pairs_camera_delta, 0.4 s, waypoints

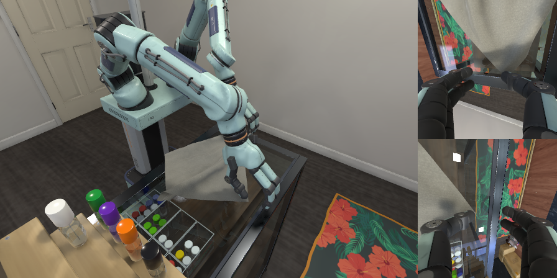R 128 159 607, 33 87 36, 71 3 -70, 55, tips 0 -38 176, 15 40 178, -15 40 178. L 131 -36 856, 32 88 36, -71 -3 70, 58, tips 0 40 176, 15 -40 178, -15 -40 178. Camera 1487, -1 -79 -61

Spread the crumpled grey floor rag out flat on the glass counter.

R: position x=-67 y=-12 z=+23 rotation rx=+0.0 ry=-0.1 rz=+0.1 grip=+8 thumb thumb_x=+0 thumb_y=-7 thumb_z=+1 index index_x=+0 index_y=+1 index_z=+0 middle middle_x=+0 middle_y=+1 middle_z=+0 | L: position x=-15 y=-8 z=+17 rotation rx=-0.2 ry=+0.0 rz=-0.4 grip=+9 thumb thumb_x=+0 thumb_y=+8 thumb_z=+1 index index_x=+0 index_y=+0 index_z=+0 middle middle_x=+0 middle_y=+0 middle_z=+0
